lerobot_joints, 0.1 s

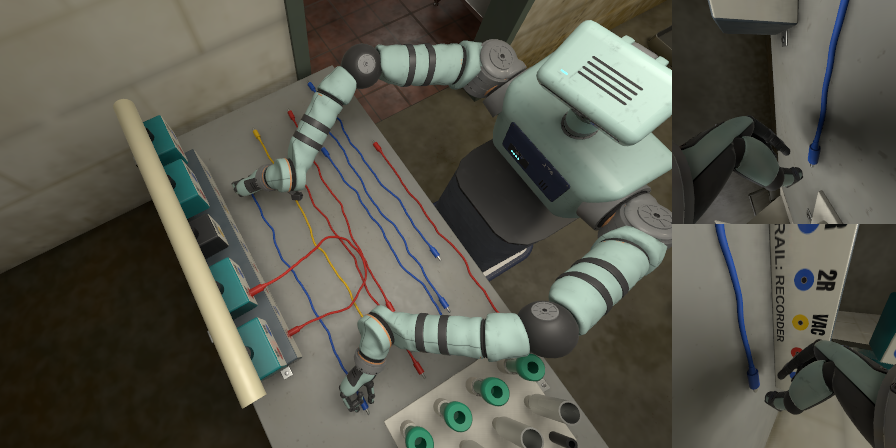R joints 111 53 -114 66 73 -70 62, 743 -375 45, 1 -72 -70, 100 2 0, 12, tips 13 22 105, 13 57 105, 5 37 62. L joints 115 37 -118 61 83 -78 70, 746 250 45, 2 72 -69, -100 3 0, 11, tips 13 -22 104, 13 -57 105, 5 -36 63. Torso joints 129. Base. Camera 729 133 912, -15 -30 -94, -87 50 -2
{"right_j1.pos": 110.7, "right_j2.pos": 52.6, "right_j3.pos": -114.2, "right_j4.pos": 65.8, "right_j5.pos": 72.9, "right_j6.pos": -69.9, "right_j7.pos": 62.2, "right_grip.pos": 15, "right_thumb_x.pos": 12.8, "right_thumb_y.pos": 22.2, "right_thumb_z.pos": 104.6, "right_index_x.pos": 12.9, "right_index_y.pos": 56.6, "right_index_z.pos": 105.3, "right_middle_x.pos": 5.1, "right_middle_y.pos": 36.9, "right_middle_z.pos": 62.1, "left_j1.pos": 115.3, "left_j2.pos": 36.7, "left_j3.pos": -117.6, "left_j4.pos": 61.4, "left_j5.pos": 83.1, "left_j6.pos": -78.3, "left_j7.pos": 70.2, "left_grip.pos": 14, "left_thumb_x.pos": 12.5, "left_thumb_y.pos": -22.5, "left_thumb_z.pos": 104.4, "left_index_x.pos": 12.5, "left_index_y.pos": -56.7, "left_index_z.pos": 105.3, "left_middle_x.pos": 5.5, "left_middle_y.pos": -36.3, "left_middle_z.pos": 62.6, "t1.pos": 128.6, "forward.pos": 0.0, "left.pos": 0.0, "turn_left.pos": 0.0}

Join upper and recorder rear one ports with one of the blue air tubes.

{"right_j1.pos": 108.9, "right_j2.pos": 51.2, "right_j3.pos": -114.1, "right_j4.pos": 64.3, "right_j5.pos": 72.4, "right_j6.pos": -70.0, "right_j7.pos": 63.9, "right_grip.pos": 15, "right_thumb_x.pos": 12.9, "right_thumb_y.pos": 22.3, "right_thumb_z.pos": 104.6, "right_index_x.pos": 12.0, "right_index_y.pos": 56.6, "right_index_z.pos": 104.9, "right_middle_x.pos": 5.1, "right_middle_y.pos": 37.1, "right_middle_z.pos": 61.8, "left_j1.pos": 113.4, "left_j2.pos": 35.9, "left_j3.pos": -117.6, "left_j4.pos": 60.2, "left_j5.pos": 81.8, "left_j6.pos": -77.0, "left_j7.pos": 70.8, "left_grip.pos": 14, "left_thumb_x.pos": 12.6, "left_thumb_y.pos": -22.6, "left_thumb_z.pos": 104.4, "left_index_x.pos": 12.2, "left_index_y.pos": -57.2, "left_index_z.pos": 105.0, "left_middle_x.pos": 5.5, "left_middle_y.pos": -36.3, "left_middle_z.pos": 62.7, "t1.pos": 128.5, "forward.pos": -0.1, "left.pos": 0.0, "turn_left.pos": 0.0}
